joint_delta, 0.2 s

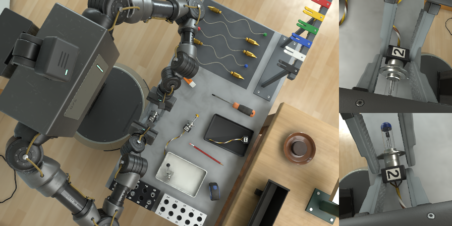R joints 61 25 -94 123 -46 -29 -105, 335 22 30, 0 63 -78, 100 0 0, 31. L joints 36 37 -60 127 -63 -22 -119, 335 52 36, 0 -69 -72, -100 0 0, 41. Torso joints 720. Base. Camera 438 -36 1436, -3 9 -100, 88 48 1

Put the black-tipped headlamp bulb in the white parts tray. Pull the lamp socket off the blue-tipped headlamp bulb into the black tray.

R507499502505494503511488 L506501501506496502511485 B500500500
